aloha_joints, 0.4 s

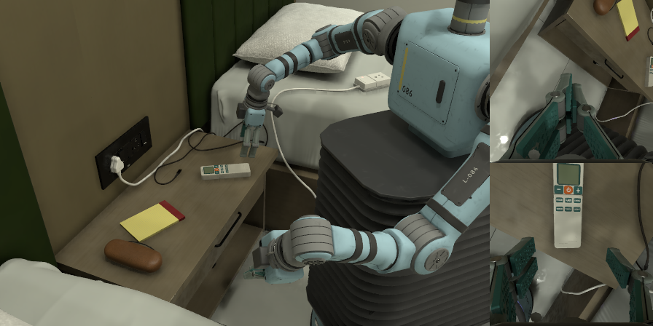R joints -18 67 109 49 -76 33, 291 -478 535, 14 -18 -97, -24 -96 15, 85. L joints 35 2 83 38 -104 4, 490 90 613, 15 -58 -80, -20 -81 55, 0. Torso joints 67. Camera 748 704 1315, -30 -77 -56, -93 36 -1
[0.611, 0.030, 1.450, 0.667, -1.819, 0.077, 0.00, -0.319, 1.161, 1.894, 0.862, -1.321, 0.576, 0.71, 0.067]

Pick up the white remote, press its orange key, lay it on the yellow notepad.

[0.662, 0.032, 1.494, 0.691, -1.898, 0.138, 0.00, -0.332, 1.199, 1.910, 0.888, -1.308, 0.599, 0.71, 0.035]
